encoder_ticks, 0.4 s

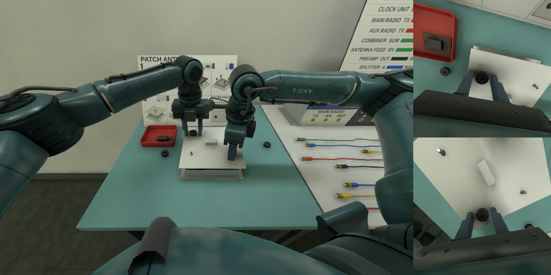R joints 100 52 -91 124 -81 92 -165, 365 -180 879, 0 0 -100, 84 -55 0, 38. L joints 94 -4 -87 63 92 -95 51, 488 -83 877, 0 0 -100, -28 -96 0, 38. Torso joints 260. Base. Head -16 42. Camera 109 -23 1195, 71 -21 -67, -28 -96 0
3185,2636,1015,3456,1128,3099,175,38,3122,1997,1063,2764,3100,968,2630,38,260,0,0,2048,1864,2526

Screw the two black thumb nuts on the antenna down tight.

3187,2632,1015,3454,1129,3104,193,20,3121,1997,1065,2764,3098,966,2614,20,260,0,0,2048,1865,2526
